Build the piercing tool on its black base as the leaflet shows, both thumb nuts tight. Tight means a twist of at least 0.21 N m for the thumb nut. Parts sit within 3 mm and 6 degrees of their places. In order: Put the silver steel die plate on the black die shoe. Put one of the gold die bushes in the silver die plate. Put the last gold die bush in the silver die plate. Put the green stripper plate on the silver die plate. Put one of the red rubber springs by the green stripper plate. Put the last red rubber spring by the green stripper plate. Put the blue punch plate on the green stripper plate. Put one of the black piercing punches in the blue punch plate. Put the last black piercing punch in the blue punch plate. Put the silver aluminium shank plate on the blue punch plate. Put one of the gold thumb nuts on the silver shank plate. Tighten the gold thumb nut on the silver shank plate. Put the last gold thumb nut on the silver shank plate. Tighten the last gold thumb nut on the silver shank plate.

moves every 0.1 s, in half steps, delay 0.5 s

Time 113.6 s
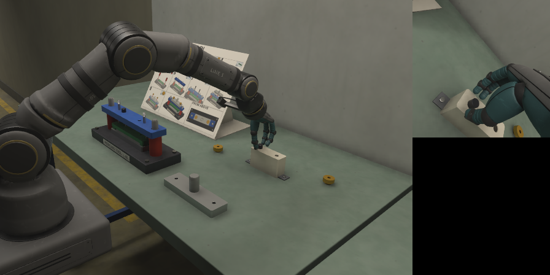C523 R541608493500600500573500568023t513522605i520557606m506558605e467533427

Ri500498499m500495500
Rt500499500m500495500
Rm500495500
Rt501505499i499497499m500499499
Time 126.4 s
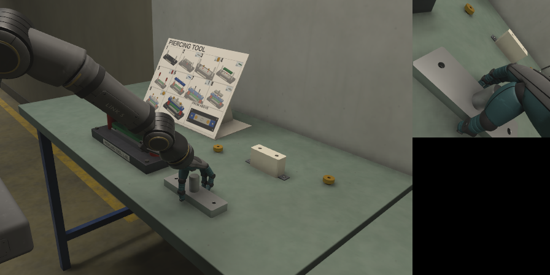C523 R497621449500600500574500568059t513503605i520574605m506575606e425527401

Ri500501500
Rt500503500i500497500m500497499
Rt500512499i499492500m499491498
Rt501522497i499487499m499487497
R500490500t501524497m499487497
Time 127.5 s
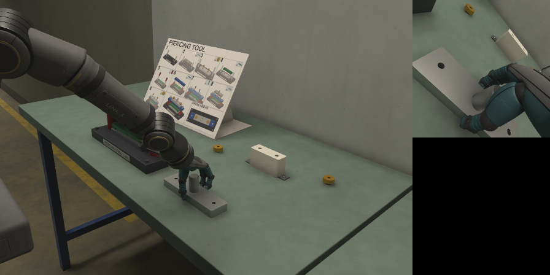C523 R497621449500600499574500568047t513508605i520567606m505567605e424527401

R472364534
R461370549
R449382567
R437402583
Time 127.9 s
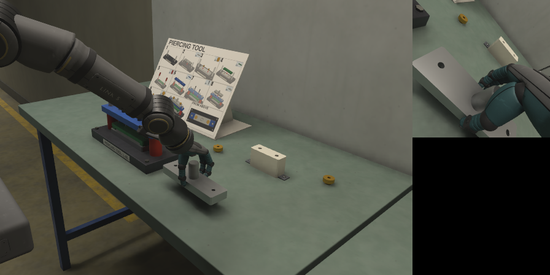C523 R497610450500600500574500568046t513508605i520567606m505566606e420522401

R427424596
R419446605t500526495
R416466610
R414482614
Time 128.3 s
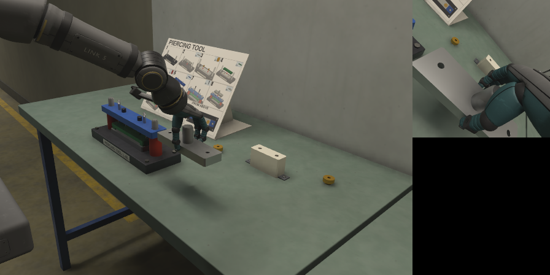C523 R492589455500600500574500568046t513507605i520566606m505566606e409515405

R412496613
R411504614
R411508614
R414510614
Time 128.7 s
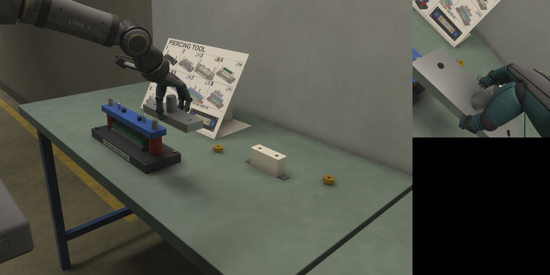C523 R480577471500600499574500568046t513508605i520566606m505566606e400512410

R418512607
R426516598
R436518585
R449520567
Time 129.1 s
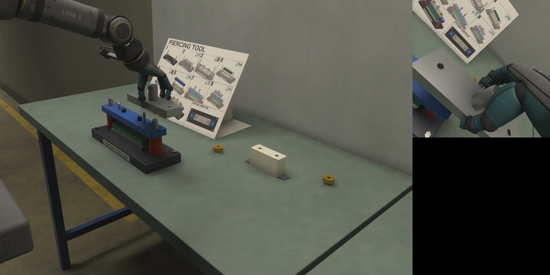C523 R466577489500600499574500568046t512508605i520566606m505566606e396511414

R461522549
R475518529
R489510514
hold
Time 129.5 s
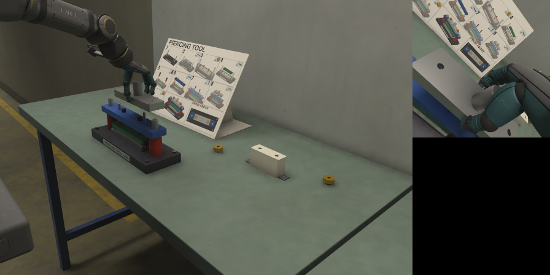C523 R453580507500600499574500568046t512508605i520566606m505566606e397513420

hold
hold
R501500498502500501500
R501506498
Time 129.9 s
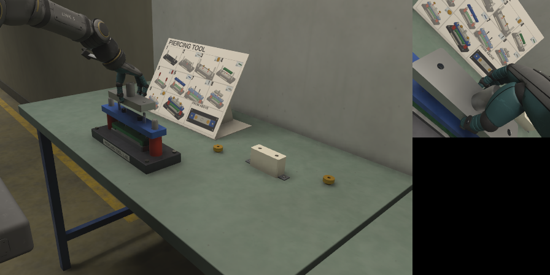C523 R447583515500600499574500568046t512508605i520566606m505566606e398515426

R501510498
R501512498
R498514499
R499518497
R501522498
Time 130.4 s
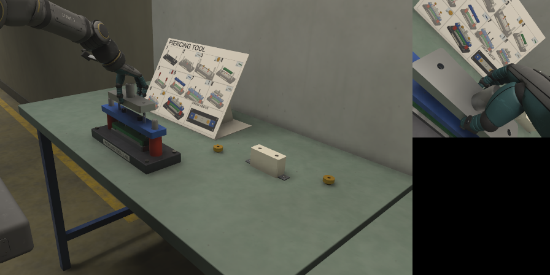C523 R446584515500600500574500568046t512508605i520566606m505566606e399515426

R501526498
R501526498
R501524498
R501518498
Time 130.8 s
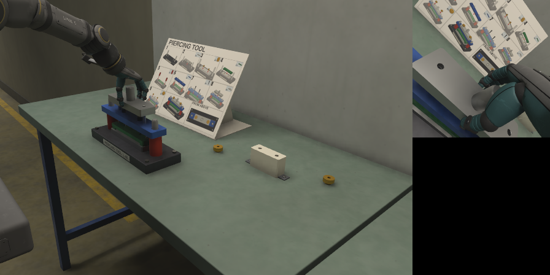C523 R446587515500600500574500568046t512508605i520566606m505566606e399515427

R501510498
R501504498
hold
hold
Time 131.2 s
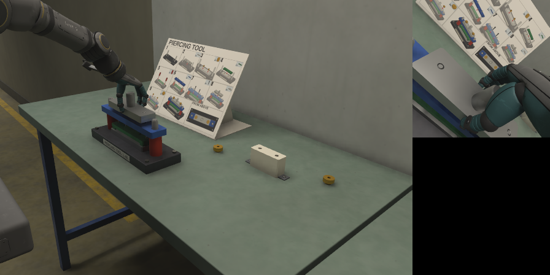C523 R446592515500600500574500568046t512508605i520566606m505566606e400516428

R501500498t501520498i499490499m500490498
R501500498500502500500t500507500i500497500m500497500
Rt500499500i500501500m500501500
R501496498500500500500t500499500i500501500m500501500
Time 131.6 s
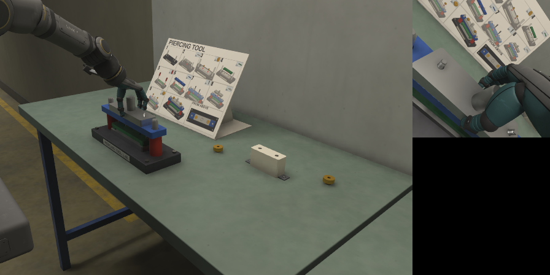C523 R446594515500600500574500568046t512508605i520566606m505566606e400516429

R501484498t500499500i500502500m500502500
R501466498t500498500i500502500m500502500
R501442498t500495500i500507500m500507500
R504420498t500492500i500510500m500510500
R517400492t500496500
R538390481m500504499e502490471
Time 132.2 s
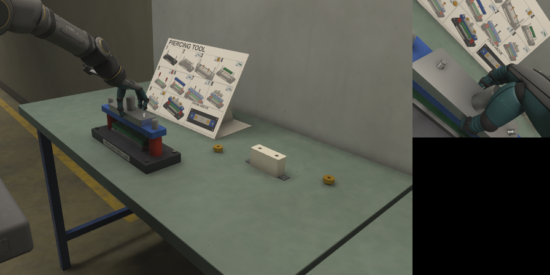C523 R446594515500600500574500567050t512505605i520568606m505568606e400516429

R569404465
R597428449
R618456438
R627478435500502500500
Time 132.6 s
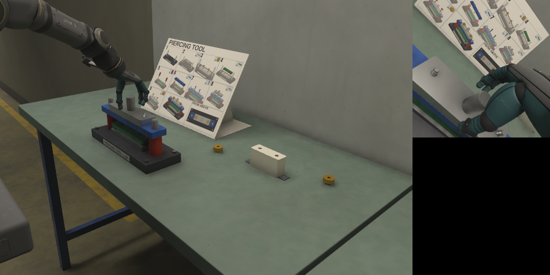C523 R446587515500600500574500567061t512501605i520575606m505574606e399515427

R622502439
R609522445
R582546459
R554556472
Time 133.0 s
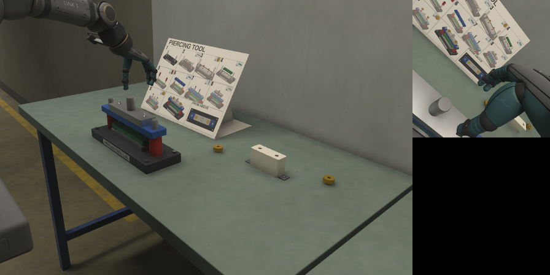C523 R455571511500600500574500567067t512500605i520579606m505578605e400514423

R527546486
R511526493
hold
hold
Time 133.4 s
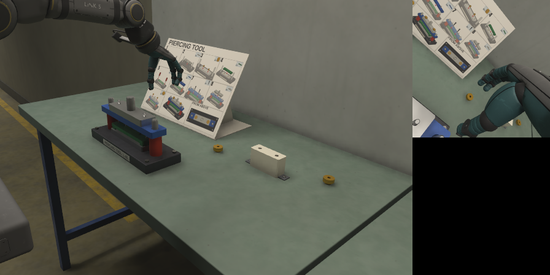C523 R474569501500600500574500567067t512500605i520579606m505578605e407516421

hold
hold
B504495500
B511487500
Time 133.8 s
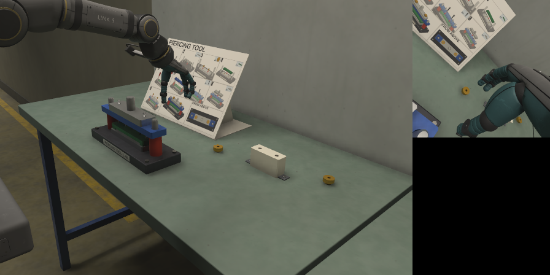C523 R481577497500600500574500567067t512500605i520579606m505578605e411519421

B519476500
B527467501
R506502499 B534459501
B539453501
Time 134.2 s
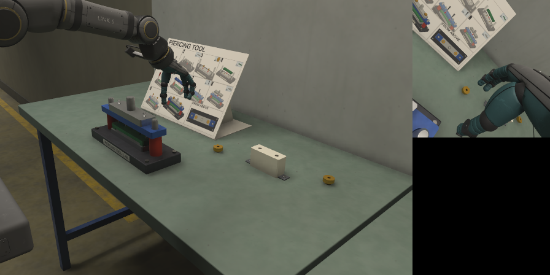C523 R481577497500600500574500567067t512500605i520579606m505578605e411519421

B542449500
B544447500
B544447501
B542449501
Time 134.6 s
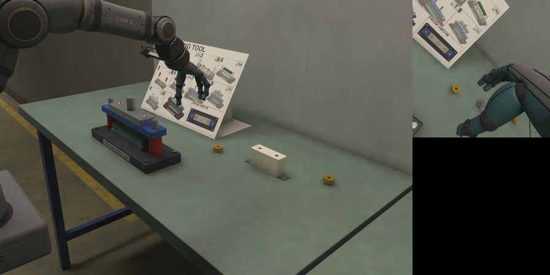C523 R494577495500600500574500567067t512500605i520579606m505578605e422518419

B539453501
B534458500
B528466500
B520475500
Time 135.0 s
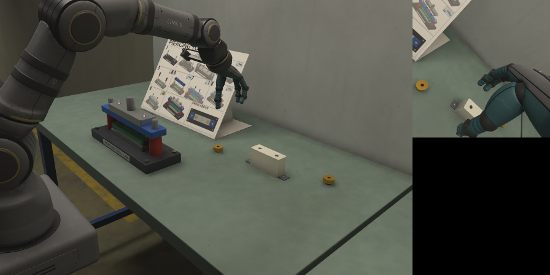C523 R521577491500600500574500567067t512500605i520579606m505578605e447519415

B512485500
hold
hold
hold
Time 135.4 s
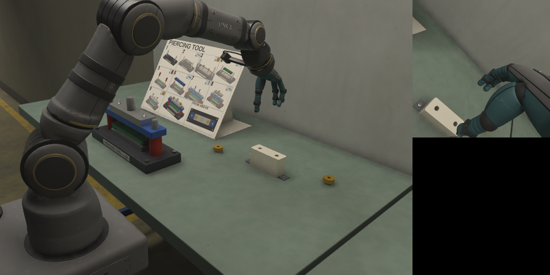C523 R545578488500600500574500567067t512500605i520579606m505578605e472519411

hold
hold
R519516493t501503500i500497500m500495500
R535534484t501509500i500492500
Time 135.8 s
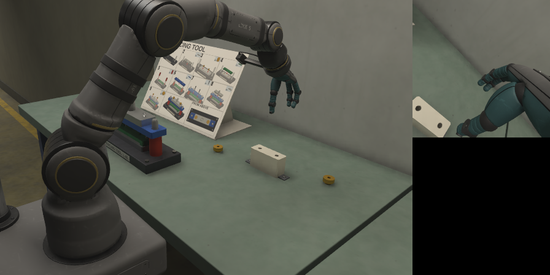C523 R551577486500600500574500567067t512500605i520579606m505578605e481519410

R561558474t500510500i500490500m500495501
R577574465t500503499i500497499m500495500
R591586459t500503500i500497500m500495500
R596592458t500501500i500499500m500498500
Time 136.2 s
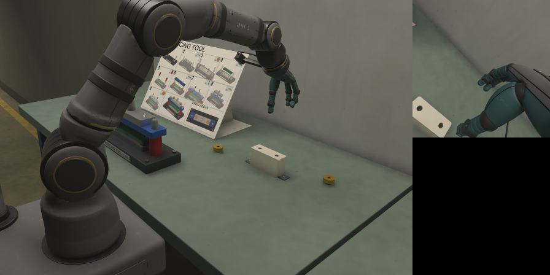C523 R551577487500600500574500567066t512500605i520579606m505578605e481519410

R597592456t500510500i500494500m500496500
R593590459t500501500i500499500m500499500
R584580462t500510499i500495500m500494499
R572570467t500497500i500501500m501500500
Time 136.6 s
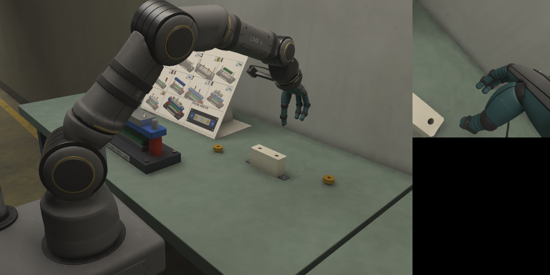C523 R560586483500600500574500567051t513508604i520571605m505572605e486522410

R556556473501498498500m500501500
R543542479
R529526487
R515512495500500500500
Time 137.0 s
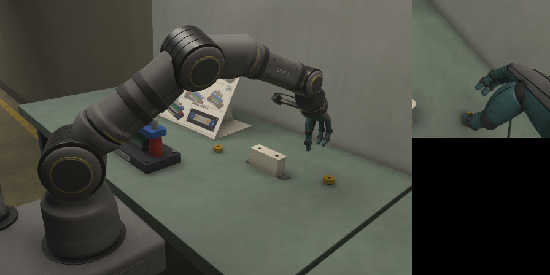C523 R575601476499600500574500567043t513512605i520567605m505568605e497532409

R506504499
R500500500
hold
hold
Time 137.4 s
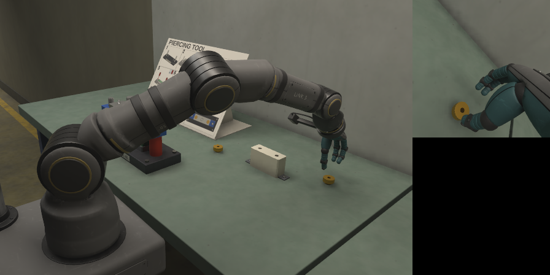C523 R585610472500600500573500568045t513511605i520568605m505568605e505542409

R496510500
R493522500
R491536499
R494542499
R498542499
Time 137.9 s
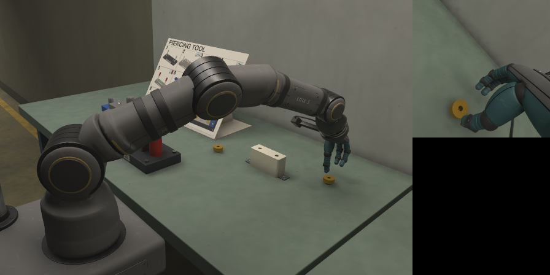C523 R586611471500600500574500568046t513510605i520568605m505568605e506545409

R500534500
R500522500
hold
hold
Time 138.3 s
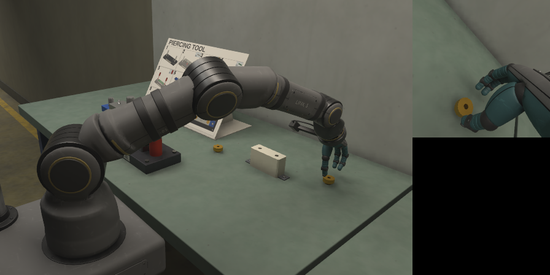C523 R585615471500600500574500568046t513510605i520568605m505568605e506545409

hold
Rt500503500i500497500m500497500
Rt500505500i500495500m500495500
Rt500505500i500495500
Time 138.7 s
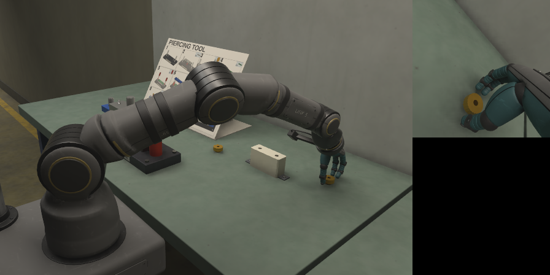C523 R585621471500600500574500568046t513510605i520568605m505568605e507547409

Rt500505500i500495500m500495500
Rt500505500i500495500m500495500
Ri500495500m500495500
Rt500504500i500495500m500495500
Rt500505500i500494500m500495500
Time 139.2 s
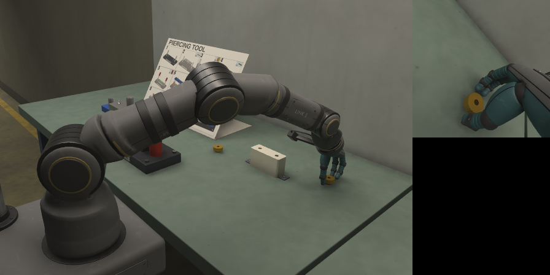C523 R585621471500600500574500568039t513513605i520565605m505565605e507547409

Rt500505500i500494500m500495500
Rt500501500i500499500m501500500
Rt500507498i499497499m500498499
Rt501512497i499495498m500496498
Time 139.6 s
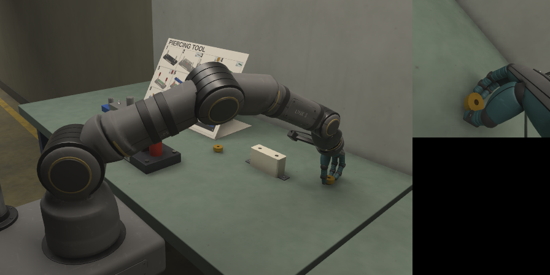C523 R585621471500600500574500568029t513518605i520559605m505559605e507547409

R500498500t501516496i499493498m500494498
R500486500i499492498m500494498
R499468502m500493498
R492446509
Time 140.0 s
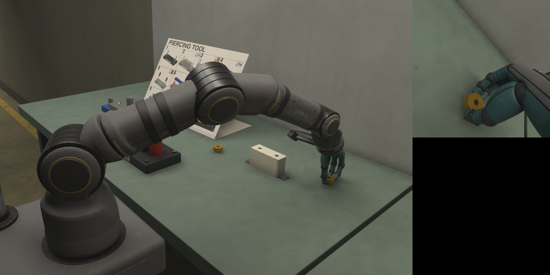C523 R585621471500600500574500568026t513518605i520557606m505557606e507547409

R482430517
R458420530
R435416540
R411422549
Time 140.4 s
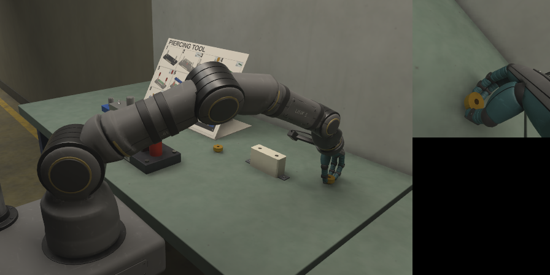C523 R585620471500600500574500568023t513521604i520556606m506557605e507547409

R395432553
R384444556500500500500
R379454552
R374462552
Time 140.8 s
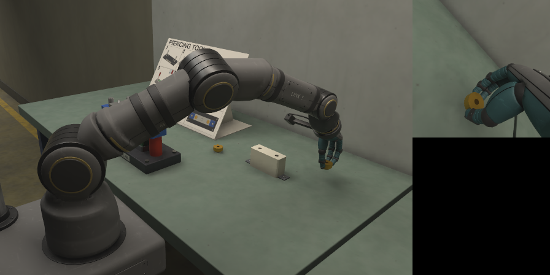C523 R581609474500600500574500568023t513520605i520556606m506556605e504542410

R372468548
R369472546
R368474543
R367476538
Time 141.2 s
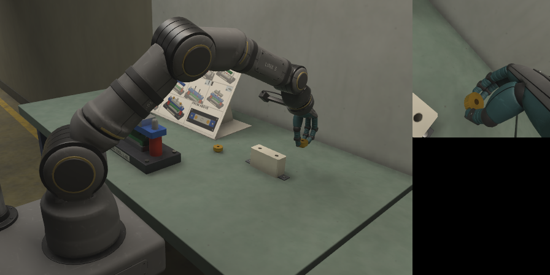C523 R564598483500600501574499568023t513520605i520556606m506556605e494529412

R366478535t502514497i499492498
R364478531
R364478527
R363476524
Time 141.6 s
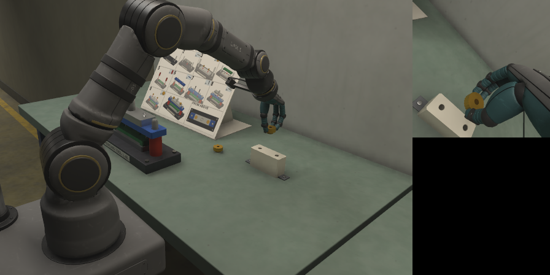C523 R543593491501600501574499568023t513520605i520556606m506556605e481520414

R364476520
R363476517
R362478514
R362480511
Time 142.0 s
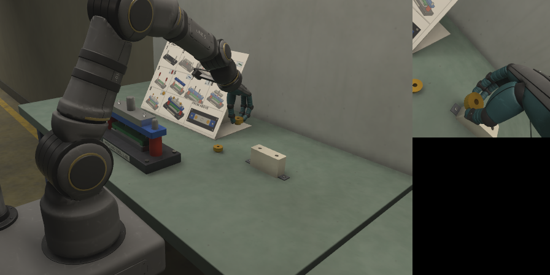C523 R521590497500600501574499568023t513520605i520556606m506556605e468514414

R362482507
R368484506
R376488504
R391494501
